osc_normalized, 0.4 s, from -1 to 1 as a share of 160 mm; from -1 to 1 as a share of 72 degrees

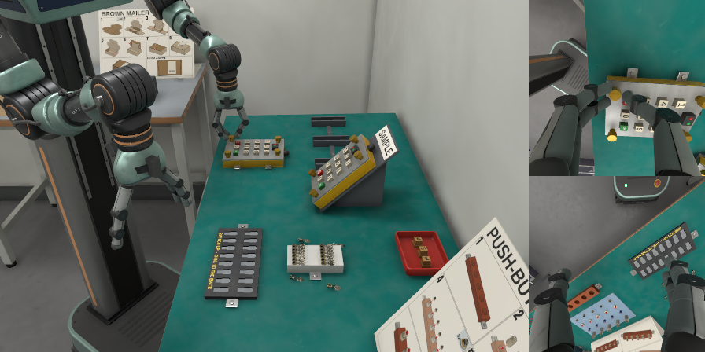R 477 -203 202, 0 0 -100, 0 100 0, 126, tips 0 -75 146, 12 74 147, -12 74 147. L 186 330 56, 0 0 -100, 81 58 0, 14, tips 0 16 146, 12 -15 146, -12 -16 147. Base. Camera 1031 -570 679, -53 66 -54, 79 61 -4

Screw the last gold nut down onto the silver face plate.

[0.000, 0.000, 0.000, 0.000, 0.000, 0.000, -1.00, 0.000, 0.000, 0.000, 0.000, 0.000, 0.000, 0.000, 0.000, 0.000, -0.011, 0.005, 0.007, 0.000, 0.000, 0.668, 0.71, 0.000, 0.008, 0.000, 0.000, -0.008, -0.001, 0.000, 0.000, 0.000, 0.000, 0.000, 0.000]
